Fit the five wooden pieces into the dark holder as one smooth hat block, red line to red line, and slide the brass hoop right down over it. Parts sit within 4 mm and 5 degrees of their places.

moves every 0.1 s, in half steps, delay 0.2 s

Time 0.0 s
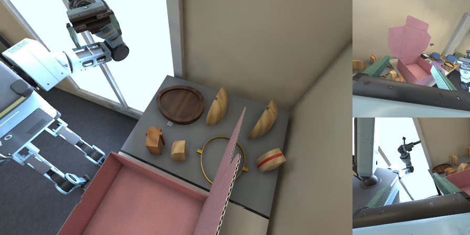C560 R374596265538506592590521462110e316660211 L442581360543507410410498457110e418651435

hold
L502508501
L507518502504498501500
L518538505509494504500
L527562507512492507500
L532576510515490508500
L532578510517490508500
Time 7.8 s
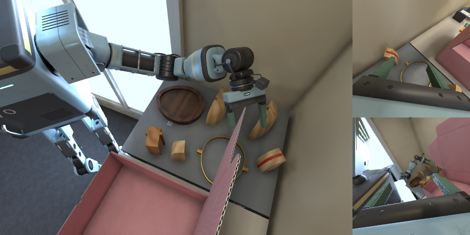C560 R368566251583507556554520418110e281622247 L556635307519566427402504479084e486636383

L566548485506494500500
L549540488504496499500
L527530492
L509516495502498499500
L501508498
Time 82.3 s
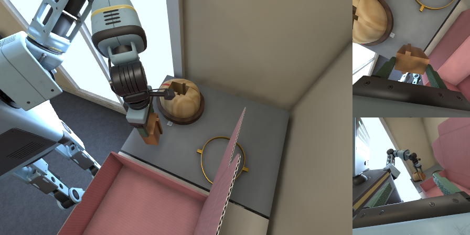C560 R376566216564506576574520436110e293622189 L472629320502600500484500401079e444546387

L525488551500552500500
L527492553499554498500
L528492554501556498500
L528492554502558499500
L528494554500558500500
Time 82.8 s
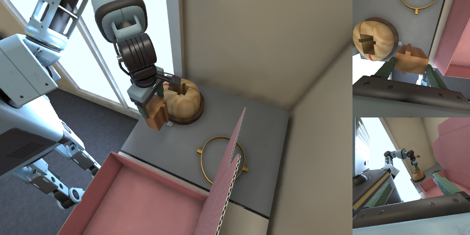C560 R376566216564506576574520436110e293622189 L478624334502600499442500418079e436549397

L528494554500558500500
L528492554502558499500
L528492554500558500500e486522523
L526492555500558500500e486524523
L525492553500558500500
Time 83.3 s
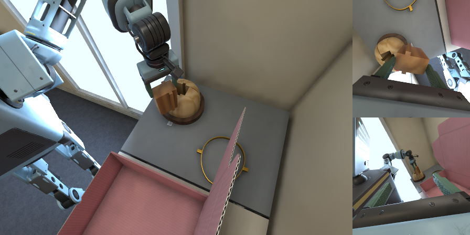C560 R376566216565506576574520436110e293622189 L485622349502600499408501461079e431554404

L527494553502556499500
L528492554502556499500
L527494551500556500500
L523498545500550500500
L519502538500540500500
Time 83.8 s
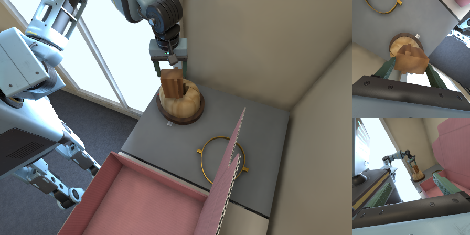C560 R376566216565506576574520436110e293622189 L492620365501600499401501514079e429559408

L514504527500530500500
L508506514500518500500
L504506505502508499500
L500506500
hold
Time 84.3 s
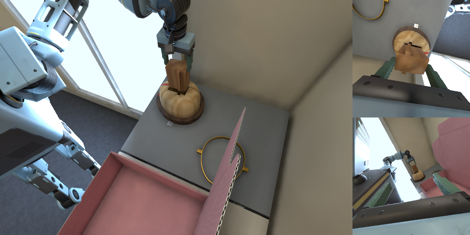C560 R376566216565507576574520436110e293622189 L496622373501600499409501542079e429562409

L500500500
hold
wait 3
L496500499
L493502498498498501500
L493506498
